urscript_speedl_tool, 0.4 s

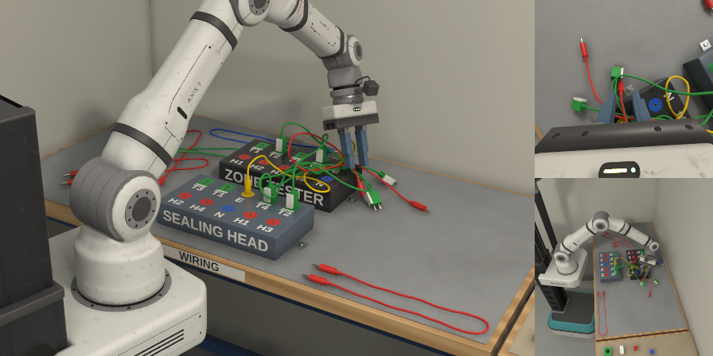R 198 724 1590, 16 91 -38, -83 -8 -55, 26. Base. Camera 805, 1 43 90, 100 -2 0

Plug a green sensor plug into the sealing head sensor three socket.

speedl(in_tool([0.042, -0.027, 0.032, -0.34, -0.51, -0.35]), a=5)
rq_move(196)
set_base([0.000, 0.000, 0.000])
